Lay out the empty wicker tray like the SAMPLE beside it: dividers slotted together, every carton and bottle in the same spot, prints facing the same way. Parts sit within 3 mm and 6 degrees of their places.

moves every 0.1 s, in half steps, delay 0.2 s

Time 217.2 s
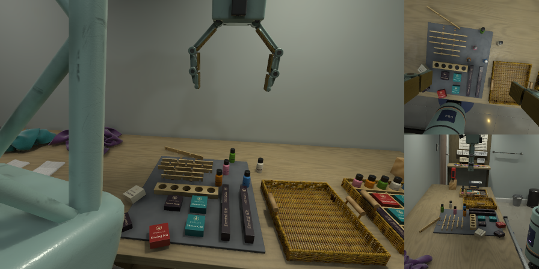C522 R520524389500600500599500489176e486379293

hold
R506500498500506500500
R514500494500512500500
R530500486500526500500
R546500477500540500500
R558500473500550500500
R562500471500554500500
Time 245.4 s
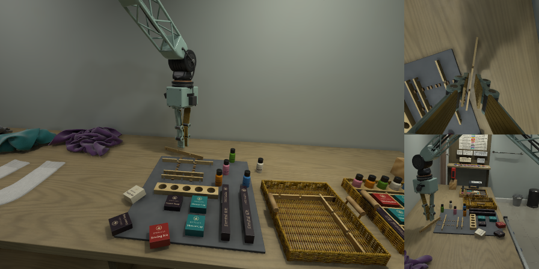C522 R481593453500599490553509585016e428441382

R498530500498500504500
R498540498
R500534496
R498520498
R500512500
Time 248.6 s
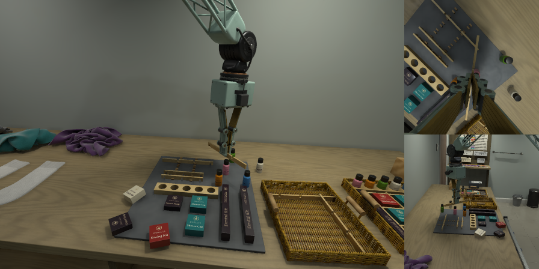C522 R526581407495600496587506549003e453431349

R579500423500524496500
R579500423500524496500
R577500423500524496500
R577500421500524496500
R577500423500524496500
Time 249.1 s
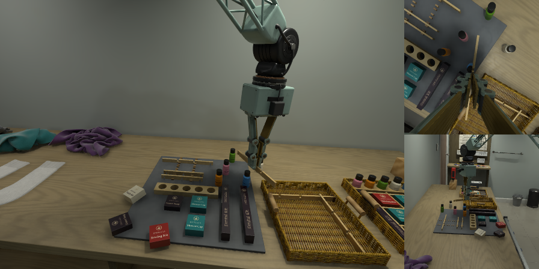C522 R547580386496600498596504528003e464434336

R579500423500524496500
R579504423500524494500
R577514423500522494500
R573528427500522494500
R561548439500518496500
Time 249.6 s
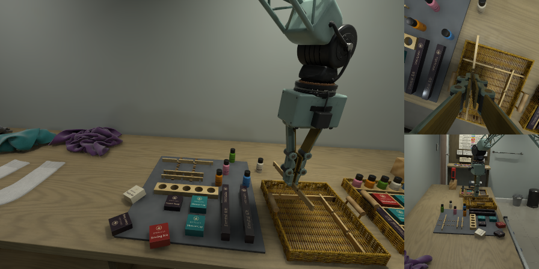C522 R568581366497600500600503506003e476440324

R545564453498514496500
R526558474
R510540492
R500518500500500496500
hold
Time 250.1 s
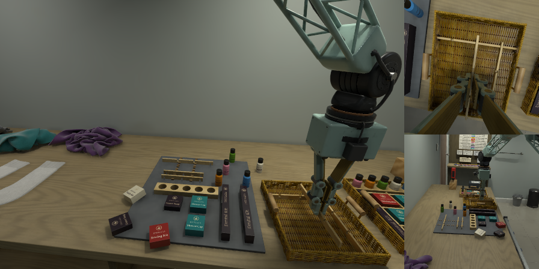C522 R579594355498600500600502496003e485449320

hold
hold
hold
R500504502
R500506500500502500500
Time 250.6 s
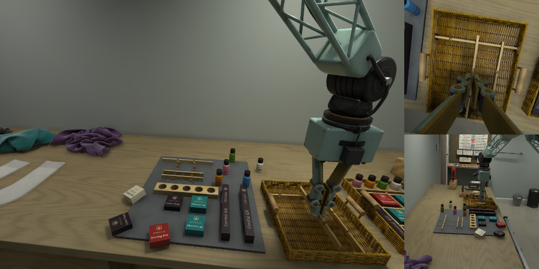C522 R579595355500600500600500496003e485449320

R498510500
R498510498
R500512498
R500510498
R500510500
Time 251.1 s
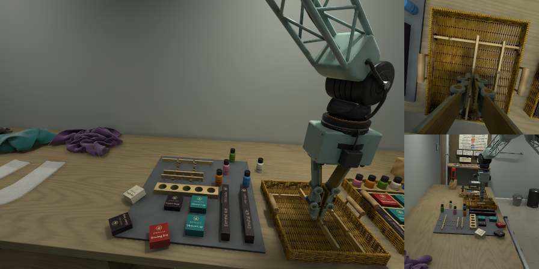C522 R579597355500600500600500495003e485450320

R500510500
R500512500
R500510500
R500510500
hold
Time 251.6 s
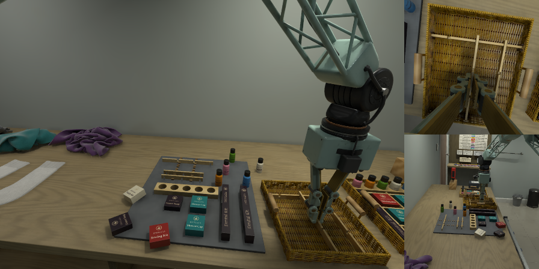C522 R579600355500600501600500495003e486451320

R500504502
R500502500500500500510
R500502500500500500507
hold
hold
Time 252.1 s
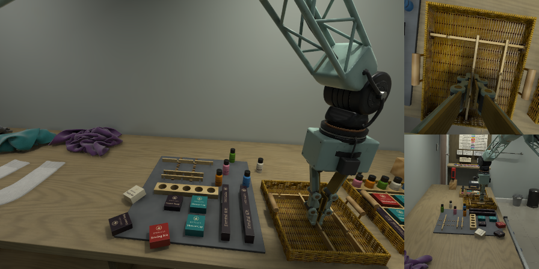C522 R579601355500600500600500495013e486452320

hold
hold
R500484500
R498464502
R488436510500506500503
R476420520500512500500
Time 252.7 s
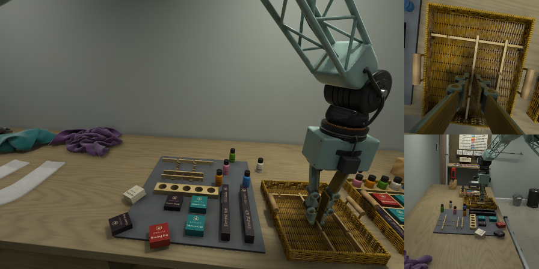C522 R578596355500600500600500494013e485450320

R457424537498522500500
R439442551498532500500
R429472561498536502500
R427490561500536502500
R427502563500538504500
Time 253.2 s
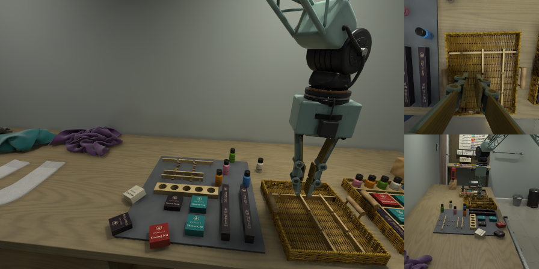C522 R564581367501600500595499469016e473436324

R427500561500538504500
R427500563500538502500
R427500561502536502500
R427500561502536502500
R427500561502538502500
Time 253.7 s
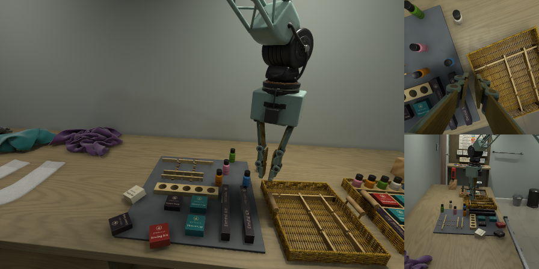C522 R546582382501600500581499441016e462430334

R425502563500538504500
R427500561500536504500
R429500561502536502500
R427502561502536502500
R427508561502536502500
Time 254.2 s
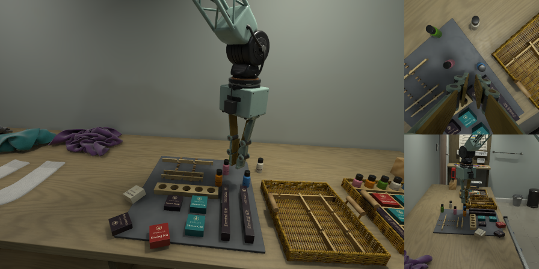C522 R527582398501600500555499417016e451425343

R427514563502538502500
R427520561502538502500
R427524563500536502500
R427528561502536504500
R427530561502536502500
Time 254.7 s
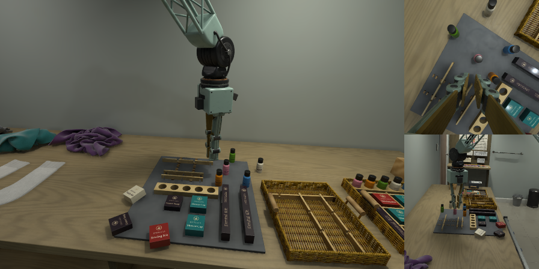C522 R507586415501600499523499403016e441425353

R429526559502536502500
R433520557502534502500
R451512543502526502500
R468506528502516502500
R486502512
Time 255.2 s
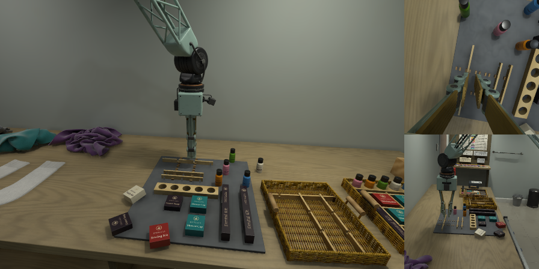C522 R488592430501600499490499400016e433427364

hold
R500500500
hold
R500502500
R500514500
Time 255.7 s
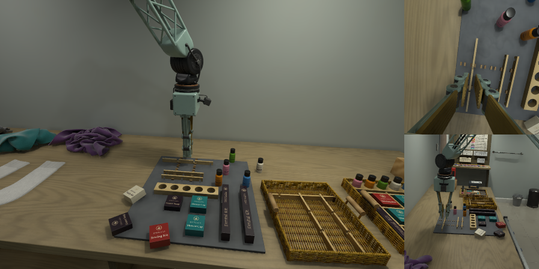C522 R487593431500600500489500401016e432427365

R500530500
R500538500
R500534500
R500522500
R500512500
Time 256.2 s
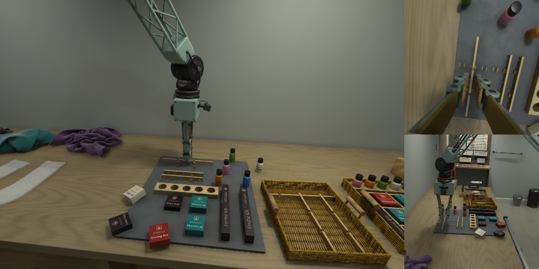C522 R487599431500600500489500401016e435431367

hold
hold
hold
R500500500500500500484
R500502500
hold
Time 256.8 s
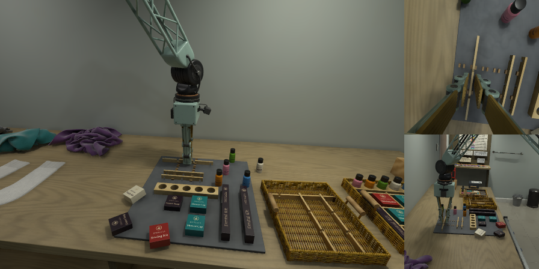C522 R487601431500600500489500401016e435432368

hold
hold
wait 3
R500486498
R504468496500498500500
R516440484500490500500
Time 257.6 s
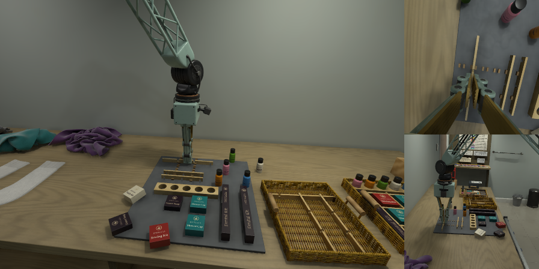C522 R487601431500600500489500401003e435431367

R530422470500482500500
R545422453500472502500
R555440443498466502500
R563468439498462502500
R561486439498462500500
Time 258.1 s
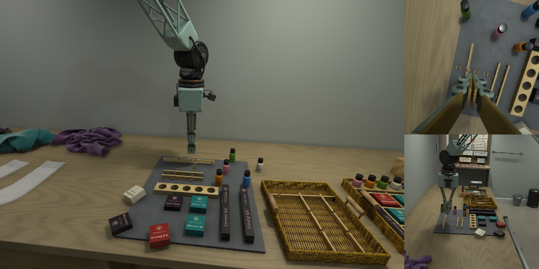C522 R495584424500600501505501400000e435422356

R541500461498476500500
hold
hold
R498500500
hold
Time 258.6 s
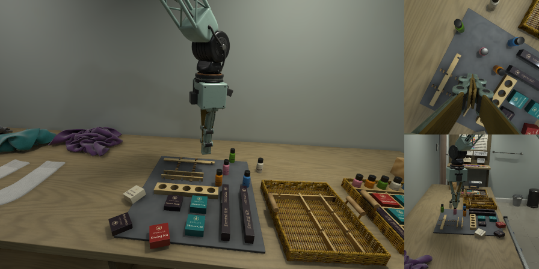C522 R505581414499600501526501404000e439422351

R498500502500502500500
R494502510500504500500
R486504518500510500526
R474510530500518500500
R465518541500524500500
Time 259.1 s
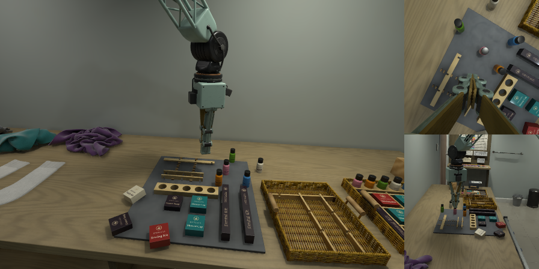C522 R503582416499600500523501403000e439422352

R459528549500528500500
R457532551500530500500
R459532549500530498500
R463528543500526500500
R472520530502518500500
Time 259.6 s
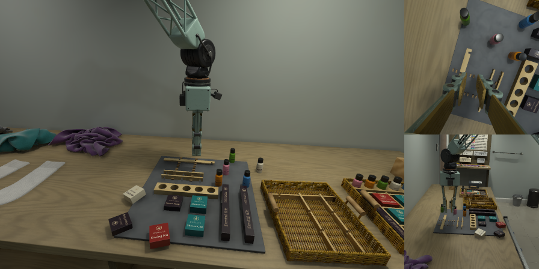C522 R493588428500600499497499400026e434426362

R486510516502510500500
R494502506
hold
hold
hold
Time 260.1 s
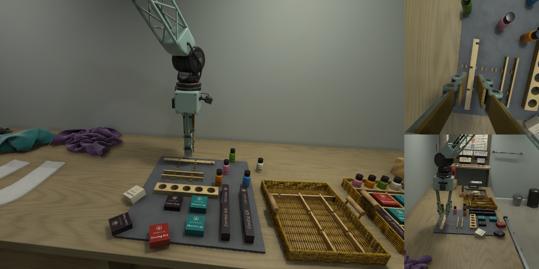C522 R489591433500600499488499401026e433428365

hold
hold
R498498500
hold
hold
hold
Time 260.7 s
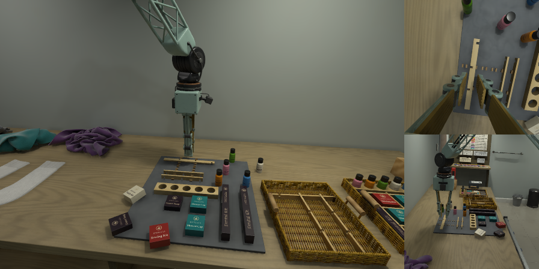C522 R489591432500600500488500401026e433427365

R500516500
R502532500
R502542500
R500538500
R500526500
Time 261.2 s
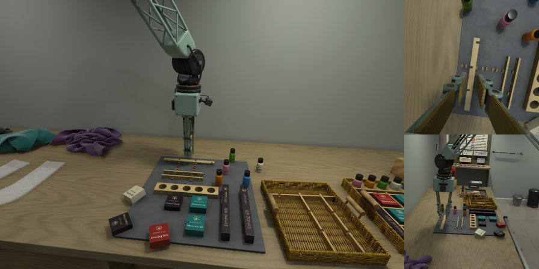C522 R489596432500600500488500401026e435430367

R500514500
hold
R500502500
hold
R500500500500500500483
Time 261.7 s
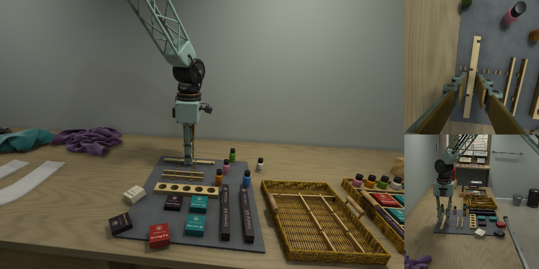C522 R489600432500600500488500401026e436432368

hold
hold
hold
hold
hold
hold
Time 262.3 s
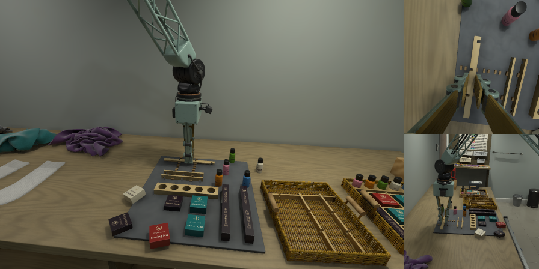C522 R489600432500600500488500401015e436432368

hold
R500492500
R502482504
R510472516
R520472532
R533482550
R541496563
R541514561
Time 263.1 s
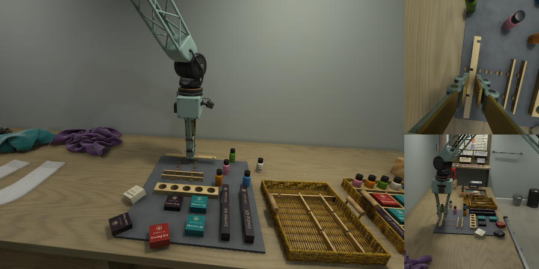C522 R493594439500600500488500401015e436434369

R533522550
R520524532
R508522514
R502512504
hold
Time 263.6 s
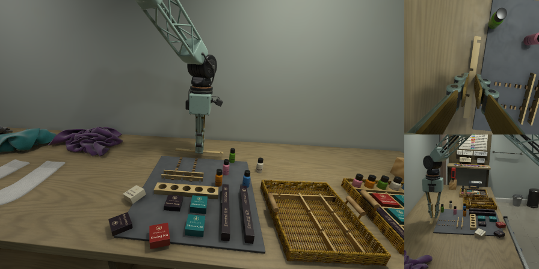C522 R500599449499600499488499401015e441445376

hold
hold
R500502500
R500506500
R500510500
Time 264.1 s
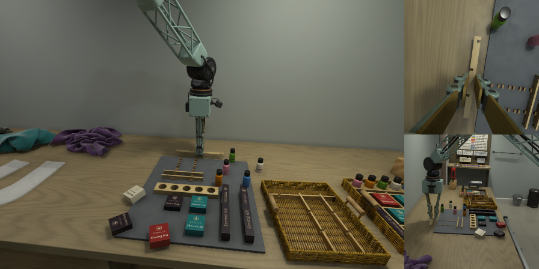C522 R500599450500600500488500401015e440444376

R500512500
R500512500
R500512500
R500510500500498500510
R500506500500498500509
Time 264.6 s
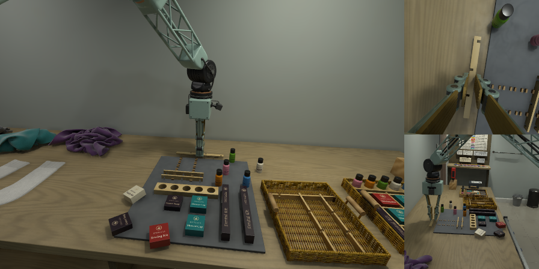C522 R500603450500600500488500401015e441446377

hold
hold
hold
hold
R500484500
R500468500500502500500
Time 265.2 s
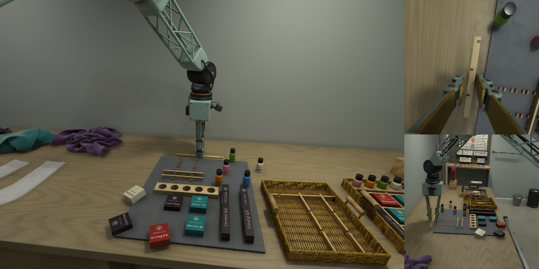C522 R500603450500600500489500401024e441446377

R500458500500506500500
R500464502500512500536
R500478504500522500500
R500490506500530500500
R502502508500536500500
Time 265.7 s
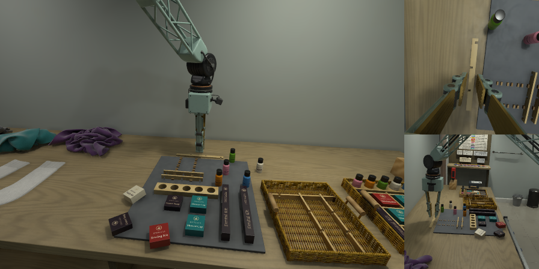C522 R500595450500600500477500403040e439442375

R502502506500538500500
R502500506500536500500
R500500506500536500500
R500500508500536500500
R500500506500536500500
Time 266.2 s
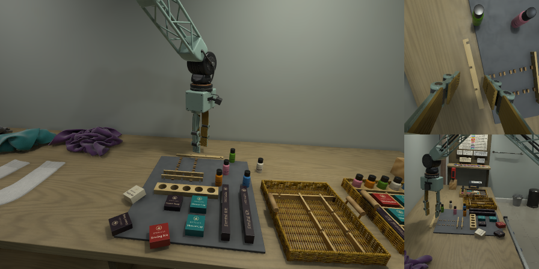C522 R500595452500600500448500415060e439443376

R500500506500536500500
R500500506500536500500
R502500506500536500500
R502500506500536500500
R502500508502536500500
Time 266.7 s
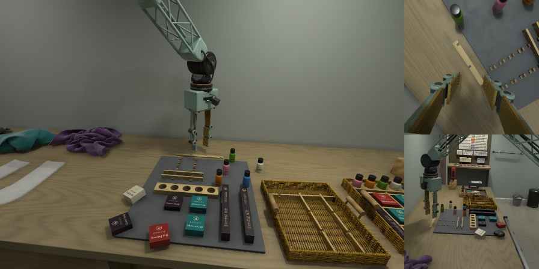C522 R500595453500600500422500437060e439444377

R500502508500536500500
R500500506500536500500
R500500506500536500500
R500500506500536500500
R500502508500536500500
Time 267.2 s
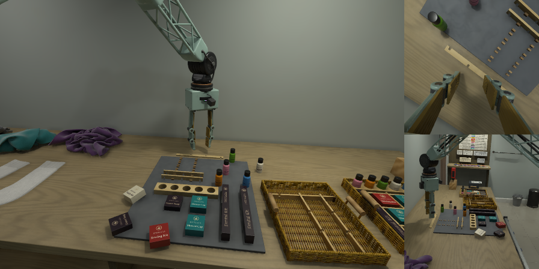C522 R500595455500600500405500467060e440445378

R502500506500536500500
R502498506502536500500
R500508506502534500500
R500516504500530500500
R500522504500520500500
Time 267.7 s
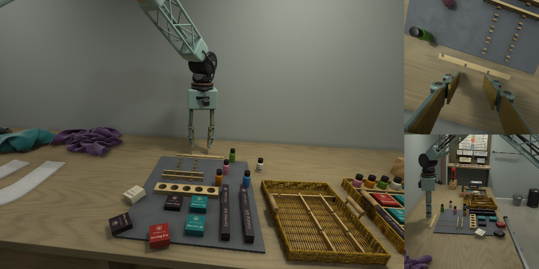C522 R501595457500600500400500501060e440447379

R500520502500512500500
R500514500
hold
R500500500
hold
